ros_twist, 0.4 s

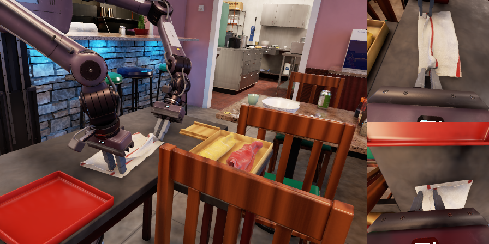R 509 -54 17, -3 31 -95, -100 -9 0, 25. L 470 185 20, 4 -64 -77, -100 -6 0, 12. Base. Camera 964 -519 379, -46 82 -33, 85 51 8

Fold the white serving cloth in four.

right_twist: {linear: {x: 0.000, y: 0.000, z: 0.000}, angular: {x: 0.00, y: 0.00, z: 0.00}}
right_gripper: {position: 0.025}
left_twist: {linear: {x: 0.001, y: 0.000, z: -0.002}, angular: {x: 0.01, y: -0.01, z: 0.00}}
left_gripper: {position: 0.004}
cmd_vel: {linear: {x: 0.000, y: 0.000}, angular: {z: 0.000}}
